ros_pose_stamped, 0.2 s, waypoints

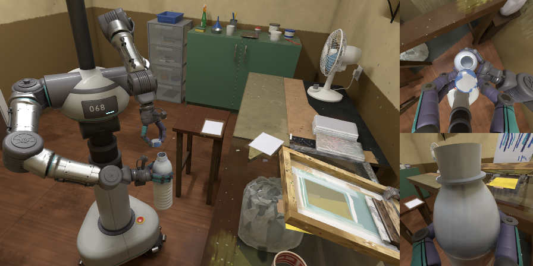R 370 123 106, 9 98 -17, 100 -9 0, 39, tips 0 -26 95, 8 24 96, -8 25 96. L 342 99 208, 33 7 -94, 26 -96 2, 24, tips 0 18 96, 8 -17 97, -8 -17 97. Camera 905 -120 641, -70 46 -55, 51 86 6
right_pose: {position: {x: 0.3696, y: 0.1234, z: 0.1057}, orientation: {x: -0.564, y: -0.515, z: -0.475, w: 0.436}}
right_gripper: {position: 0.0390}
right_thumb: {thumb_x: 0.0000, thumb_y: -0.0260, thumb_z: 0.0949}
right_index: {index_x: 0.0076, index_y: 0.0236, index_z: 0.0961}
right_middle: {middle_x: -0.0076, middle_y: 0.0251, middle_z: 0.0962}
left_pose: {position: {x: 0.3423, y: 0.0991, z: 0.2078}, orientation: {x: -0.977, y: -0.132, z: -0.169, w: 0.013}}
left_gripper: {position: 0.0240}
left_thumb: {thumb_x: 0.0000, thumb_y: 0.0184, thumb_z: 0.0958}
left_index: {index_x: 0.0076, index_y: -0.0168, index_z: 0.0968}
left_middle: {middle_x: -0.0076, middle_y: -0.0172, middle_z: 0.0968}

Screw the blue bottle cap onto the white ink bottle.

right_pose: {position: {x: 0.3695, y: 0.1233, z: 0.1064}, orientation: {x: -0.566, y: -0.516, z: -0.474, w: 0.435}}
right_gripper: {position: 0.0242}
right_thumb: {thumb_x: 0.0000, thumb_y: 0.0020, thumb_z: 0.0858}
right_index: {index_x: 0.0076, index_y: -0.0023, index_z: 0.0876}
right_middle: {middle_x: -0.0076, middle_y: -0.0018, middle_z: 0.0864}
left_pose: {position: {x: 0.3467, y: 0.1010, z: 0.2047}, orientation: {x: -0.977, y: -0.135, z: -0.167, w: 0.012}}
left_gripper: {position: 0.0091}
left_thumb: {thumb_x: 0.0000, thumb_y: 0.0069, thumb_z: 0.0922}
left_index: {index_x: 0.0076, index_y: -0.0081, index_z: 0.0947}
left_middle: {middle_x: -0.0076, middle_y: -0.0091, middle_z: 0.0941}
